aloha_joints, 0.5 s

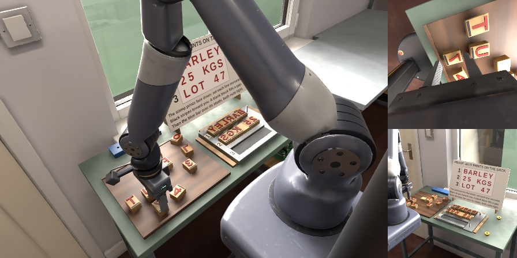R joints -37 46 108 0 25 -54, 349 215 56, 0 0 -100, 100 2 0, 49. Torso joints 507. Base. Camera -56 364 621, 63 -46 -63, -64 -77 -8
[-0.641, 0.803, 1.893, -0.006, 0.441, -0.939, 0.45, 0.507, 0.000, 0.000, 0.000]

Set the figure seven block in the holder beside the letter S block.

[-0.634, 0.823, 1.891, -0.006, 0.424, -0.947, 0.45, 0.507, 0.000, 0.000, 0.000]
